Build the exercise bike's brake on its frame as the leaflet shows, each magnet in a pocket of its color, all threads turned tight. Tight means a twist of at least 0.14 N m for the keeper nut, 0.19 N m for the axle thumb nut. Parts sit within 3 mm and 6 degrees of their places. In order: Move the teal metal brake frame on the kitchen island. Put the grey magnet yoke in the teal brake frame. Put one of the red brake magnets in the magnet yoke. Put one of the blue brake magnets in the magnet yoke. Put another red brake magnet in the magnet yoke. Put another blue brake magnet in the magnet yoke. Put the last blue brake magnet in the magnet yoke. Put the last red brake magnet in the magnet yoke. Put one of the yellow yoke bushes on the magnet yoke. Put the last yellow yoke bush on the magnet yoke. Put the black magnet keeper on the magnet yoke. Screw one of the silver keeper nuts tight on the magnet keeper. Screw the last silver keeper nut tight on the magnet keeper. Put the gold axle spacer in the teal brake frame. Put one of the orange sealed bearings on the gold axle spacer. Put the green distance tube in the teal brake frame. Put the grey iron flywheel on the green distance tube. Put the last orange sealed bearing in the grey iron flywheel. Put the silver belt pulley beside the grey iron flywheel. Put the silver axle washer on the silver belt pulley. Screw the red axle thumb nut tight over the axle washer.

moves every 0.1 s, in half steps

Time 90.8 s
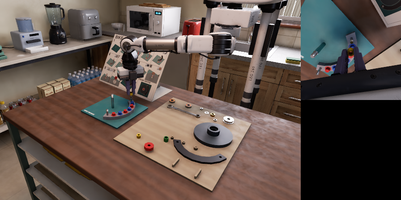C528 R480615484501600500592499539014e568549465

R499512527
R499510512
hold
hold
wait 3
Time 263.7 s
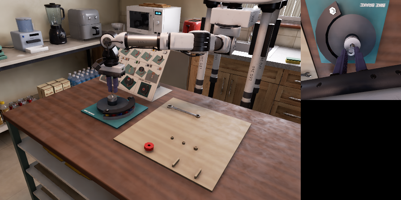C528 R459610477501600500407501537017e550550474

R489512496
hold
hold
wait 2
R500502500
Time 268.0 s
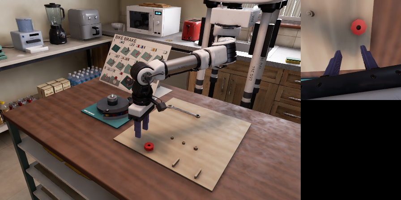C528 R497623414500600500461500408045e573556462

R544514432500450500500
R529508452500466500500
R518504472499480498500
R508502488
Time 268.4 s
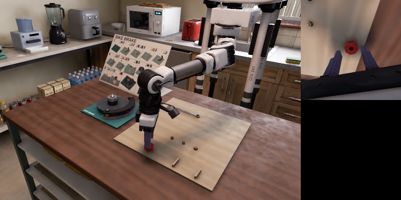C528 R502624405501600501483501401045e572559461

R503500497498498501500
hold
R500500500500500500500
hold
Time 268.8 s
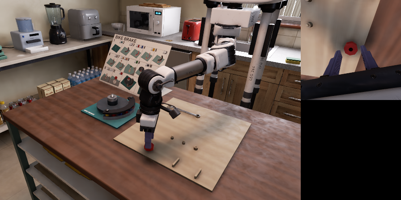C528 R502624405500600500483500401045e573559461

hold
R500508500
R500516500
R498524501
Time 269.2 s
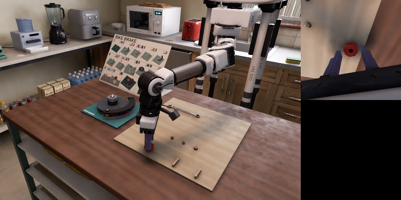C528 R502627405501600500483501401045e572560461

R498526501
R500520500
R499514498
hold
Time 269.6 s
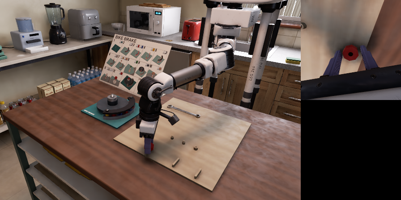C528 R502631405501600500483501401045e572562461

R500502500
hold
R500498500500498500460
R500500500500498500460
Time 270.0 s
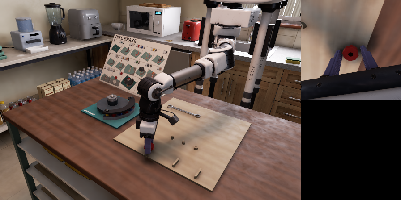C528 R502631405501600500484501401045e572562461

R500500500500500500460
hold
hold
R500500500500500500465
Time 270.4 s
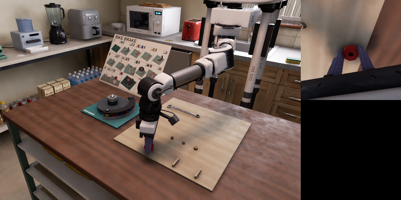C528 R502631405501600500483500401034e572562461

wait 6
R500492500
R497480503500498500500
R490460516500492500500
R479446531500484500500e504460505
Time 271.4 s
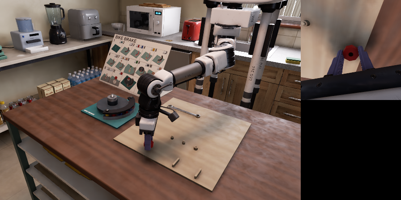C528 R501627406500600500486500401034e572560461

R464432556500470500500e504444509
R450428580500458500500
R439434598500450500500
R432446608502446499500
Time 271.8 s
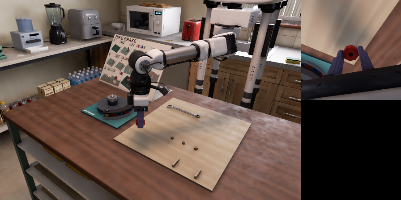C528 R492613422500600500514500401034e572548463

R430466611502442499500
R430482611500440500500
R431496610501442502500
R431498610501442502500
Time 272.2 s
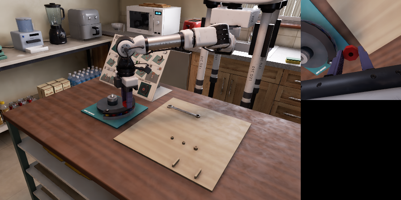C528 R478608445501600500553499415034e565542468

R431500610500442500500
R431500608500442500500
R438502601500446500500
R447506586500454500500
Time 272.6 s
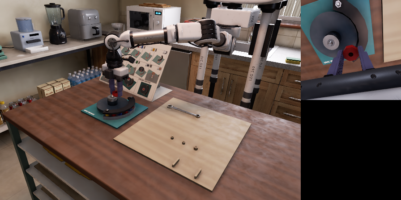C528 R464608468501600500582499443034e553540475

R461510559501468502500
R475512538501480502500
R490508518
R496504506500496500500
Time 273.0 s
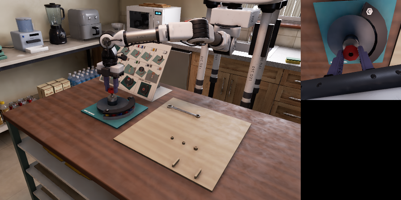C528 R458610477501600500591499458034e548540479

hold
hold
hold
R502500499
R502504499
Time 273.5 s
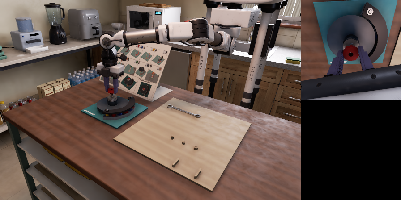C528 R458610477501600500591499459034e548540479

R502508499
R500510500
R500510500
R500512500
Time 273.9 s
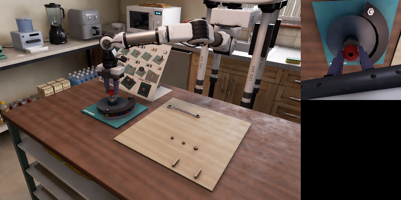C528 R459612477501600500591499459034e548541479

R500510500
R500506500
R500500500
hold
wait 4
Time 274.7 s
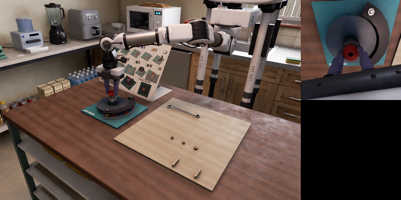C528 R459613477501600500591499459034e548541478

R500500500500544500500
R500500500500590500500
R502500499500610500500
R502500499500610500500
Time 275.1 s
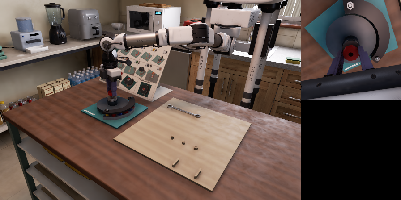C528 R459613477500600500551500414034e548544477

R500500500500610500500
R500500500500610500500
R500500500500610500500
R502500499500612500500
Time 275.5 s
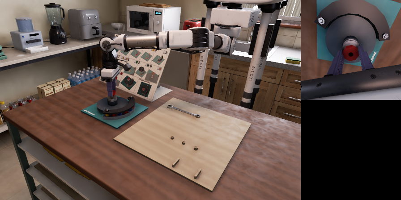C528 R459613477500600500474500404034e548547476

R502500499500612500500
R502500499499610498500
R502500499500610500500
R502500499500610500500
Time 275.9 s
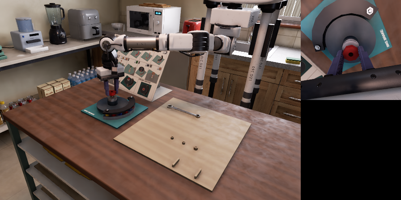C528 R459613477500600500412501452034e549550475

R502500499500610500500
R502500499500610500500
R502500499500612500500
R502500499500612500500
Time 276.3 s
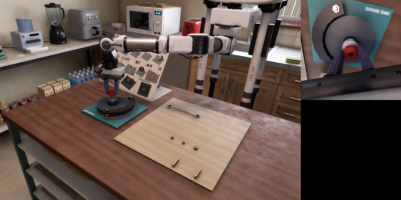C528 R459613477501600500402501520034e549552475

R501500497500610500500
R501500497500610500500
R502500499500610500500
R502500499500604500510
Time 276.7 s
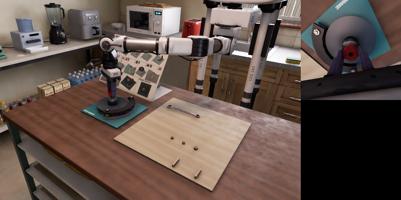C528 R458613477501600500455500589034e548555474

R502500499500566500500
R501500497500526500500
hold
hold
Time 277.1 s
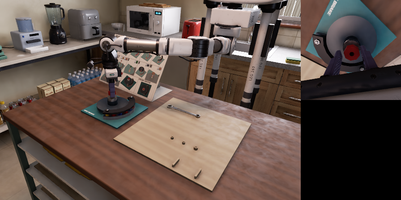C528 R459613477501600500474500597044e549555474

hold
hold
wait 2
R501500502500452500500
R501500502500406500500
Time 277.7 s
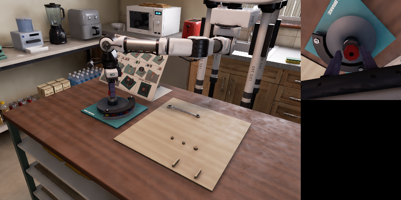C528 R459613477501600500462500593044e549555474

R500500500500386500500
R500500500500384500500e497484503
R500500500500382500500
R500500500500384500500
